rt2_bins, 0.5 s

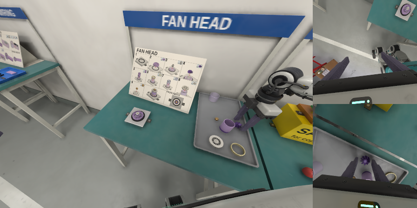R 376 -484 830, 0 0 -100, -98 22 0, 54. L 304 356 1085, 0 0 -100, 0 -100 0, 128. Base. Head -10 45. Camera 150 -14 1271, 70 -12 -71, -17 -99 0

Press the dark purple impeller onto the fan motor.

0 128 128 120 128 128 127 200 128 128 128 128 128 128 0 128 128 128 128 128
